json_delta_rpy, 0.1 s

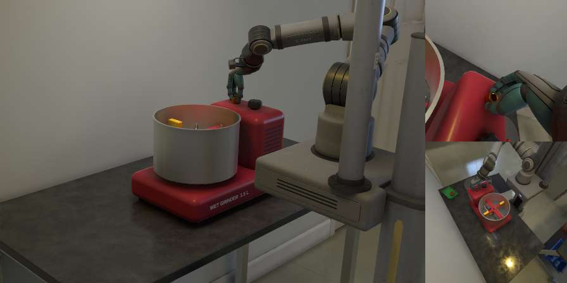R 494 -102 251, 0 0 -100, 92 -40 0, 19, tips 13 23 105, 20 55 105, 5 54 105. Base. Camera -679 1227 731, 65 -69 -33, -72 -70 4

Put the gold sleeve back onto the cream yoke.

{"arm": {"grip": 0.03, "thumb": {"thumb_x": 0.0, "thumb_y": 3.1, "thumb_z": -0.5}, "index": {"index_x": 0.0, "index_y": -1.7, "index_z": 0.0}, "middle": {"middle_x": 0.0, "middle_y": -1.6, "middle_z": -0.7}}}
